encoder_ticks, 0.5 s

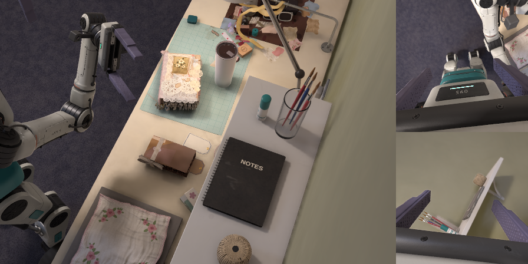R joints 48 -9 -15 97 63 101 98, 409 -361 556, -20 -96 19, -36 -10 -93, 128. L joints 159 -4 -110 52 -20 115 -120, 304 -23 639, 0 0 -100, 0 -100 0, 128. Torso joints 392. Camera 20 -978 1621, 34 32 -88, 73 -68 3
2589,1950,1873,3157,2764,3192,3168,128,3861,2004,792,2642,1821,3358,681,128,392

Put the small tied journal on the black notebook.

2356,1999,1707,3213,2987,3181,3117,128,3861,2004,792,2643,1821,3357,681,128,392
